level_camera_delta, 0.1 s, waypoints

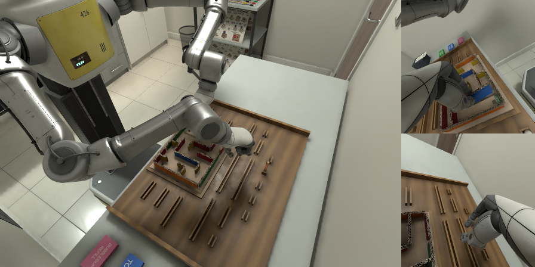R 100 583 418, 2 100 4, 97 -3 26, 6, tips 16 34 134, 17 67 135, 7 47 79, -11 44 71. L -39 595 565, -4 100 8, 43 -6 90, 0, tips 17 -41 134, 18 -57 136, 7 -48 68, -11 -46 60. Base. Camera 698, -2 76 65, 100 3 0

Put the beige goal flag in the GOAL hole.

R580501479497568503500t500500500i500500500m500500500r500500499 L497503494500508501501t501487496i502513495m500501501r500501501 B500500500
